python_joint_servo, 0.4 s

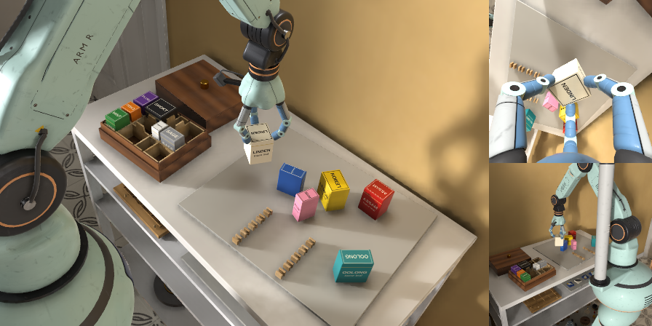R joints -3 33 105 -1 38 3, 495 23 169, 1 -1 -100, 100 2 1, 53, tips 0 -35 146, 27 16 146, -31 18 146. Torso joints 322. Base. Camera -69 -485 824, 51 49 -71, 73 -68 5
arm.servo_j([-0.051, 0.575, 1.827, -0.023, 0.664, 0.049])
arm.gripper.move(0.053)
arm.move_thumb(0.000, -0.035, 0.146)
arm.move_index(0.027, 0.016, 0.146)
arm.move_middle(-0.031, 0.018, 0.146)
torso.move(0.322)
base.move(0.000, 0.000, 0.000)

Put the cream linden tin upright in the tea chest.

arm.servo_j([-0.264, 0.565, 1.856, -0.041, 0.650, 0.867])
arm.gripper.move(0.038)
arm.move_thumb(0.000, -0.022, 0.143)
arm.move_index(0.016, 0.009, 0.142)
arm.move_middle(-0.017, 0.004, 0.140)
